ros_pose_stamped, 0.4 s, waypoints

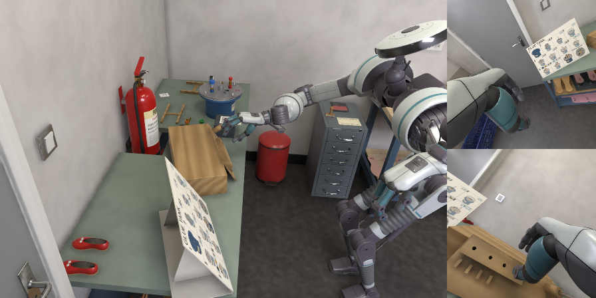R 754 -143 150, 70 9 -71, 70 11 70, 46, tips 22 26 153, 29 92 154, 6 93 154. L 417 593 383, 0 0 -100, -97 -26 0, 40, tips 21 -27 153, 30 -88 155, 6 -88 154. Base. Camera 915 1227 1006, -8 -82 -56, -100 8 3
right_pose: {position: {x: 0.7535, y: -0.1430, z: 0.1505}, orientation: {x: 0.605, y: 0.700, z: 0.284, w: 0.252}}
right_gripper: {position: 0.0459}
right_thumb: {thumb_x: 0.0216, thumb_y: 0.0263, thumb_z: 0.1526}
right_index: {index_x: 0.0294, index_y: 0.0916, index_z: 0.1545}
right_middle: {middle_x: 0.0056, middle_y: 0.0934, middle_z: 0.1543}
left_pose: {position: {x: 0.4171, y: 0.5933, z: 0.3829}, orientation: {x: -0.792, y: 0.610, z: 0.000, w: 0.001}}
left_gripper: {position: 0.0404}
left_thumb: {thumb_x: 0.0211, thumb_y: -0.0275, thumb_z: 0.1532}
left_index: {index_x: 0.0297, index_y: -0.0883, index_z: 0.1545}
left_middle: {middle_x: 0.0060, middle_y: -0.0881, middle_z: 0.1543}
base: {forward: 0.0000, left: 0.0000, turn_left: 0.000}

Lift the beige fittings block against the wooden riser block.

right_pose: {position: {x: 0.7587, y: -0.1413, z: 0.1643}, orientation: {x: 0.635, y: 0.728, z: 0.196, w: 0.169}}
right_gripper: {position: 0.0515}
right_thumb: {thumb_x: 0.0217, thumb_y: 0.0221, thumb_z: 0.1535}
right_index: {index_x: 0.0294, index_y: 0.0939, index_z: 0.1544}
left_pose: {position: {x: 0.4172, y: 0.5931, z: 0.3834}, orientation: {x: -0.794, y: 0.608, z: 0.001, w: -0.001}}
left_gripper: {position: 0.0406}
left_thumb: {thumb_x: 0.0211, thumb_y: -0.0260, thumb_z: 0.1532}
left_index: {index_x: 0.0297, index_y: -0.0884, index_z: 0.1546}
